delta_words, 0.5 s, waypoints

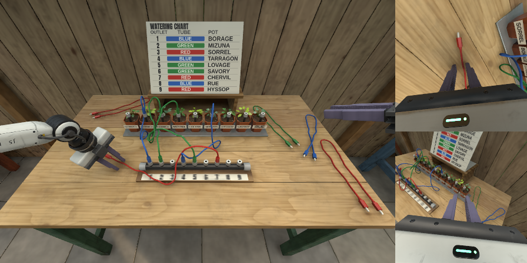R 380 290 363, -45 56 70, 84 0 54, 24. L -318 557 371, 17 96 21, 44 -26 86, 29. Base. Head 0 45. Camera 575, 0 71 70, 100 0 0

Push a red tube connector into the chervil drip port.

R right 0 L left 7 up 30 near 9 tipaway 0 open 11 B500500500
